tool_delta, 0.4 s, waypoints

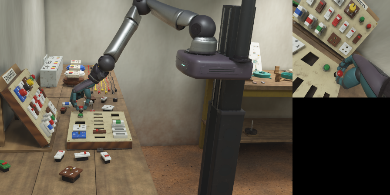R -275 487 1426, 0 100 0, -98 0 -17, 19, tips 15 29 124, 24 61 126, 6 63 125, -10 43 56, -22 42 51. Base. Camera 559, 2 28 96, 100 -6 0

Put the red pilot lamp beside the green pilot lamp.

R500501506499502501485t502515496i498490497m500494498r500500500l501499501 B500500500
